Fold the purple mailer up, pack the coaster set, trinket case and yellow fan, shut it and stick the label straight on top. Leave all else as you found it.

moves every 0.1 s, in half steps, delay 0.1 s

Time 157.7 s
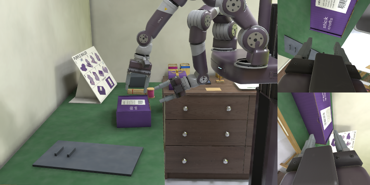C517 R521613617407537497463407499060e569524611 L494595578479598499598521503070e555490571

done
